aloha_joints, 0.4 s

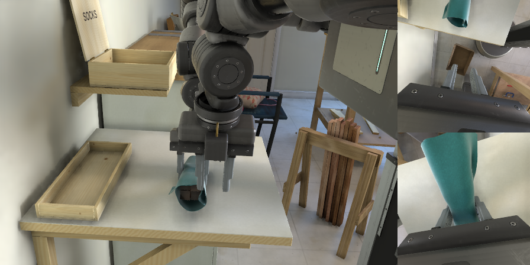R joints 93 9 -117 102 -51 -4 -82, 470 -23 49, 2 22 -97, 99 -12 0, 46. L joints 108 38 -109 122 -67 10 76, 451 207 181, -2 -17 -99, -99 13 0, 31. Torso joints 761. Base. Camera 520 701 481, -8 -92 -39, -100 7 4
[1.879, 0.667, -1.896, 2.121, -1.167, 0.180, 1.329, 0.28, 1.627, 0.163, -2.043, 1.788, -0.882, -0.073, -1.432, 0.42, 0.761, 0.000, 0.000, 0.000]

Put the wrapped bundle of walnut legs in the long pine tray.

[1.878, 0.666, -1.897, 2.120, -1.167, 0.180, 1.329, 0.28, 1.729, 0.192, -2.019, 1.616, -0.914, 0.107, -1.578, 0.40, 0.761, 0.000, 0.000, 0.001]
